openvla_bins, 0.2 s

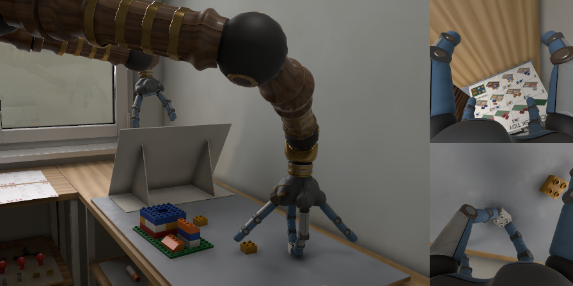R 203 253 1036, -2 98 18, -5 -18 98, 28, tips 0 -23 179, 146 0 158, 0 25 179, -145 0 159. L -256 -97 1745, 18 98 3, 59 -13 80, 195, tips 0 110 179, 110 0 179, 0 -110 179, -110 0 179. Base. Camera 469, 2 -98 -18

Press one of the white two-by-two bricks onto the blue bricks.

120 103 128 128 135 129 13 128 140 120 123 128 132 128 110 115 134 128 133 128 128 128 128 128 128 255 128 128 128 128 128 128 128 128 128 128 128 128 128 128 128
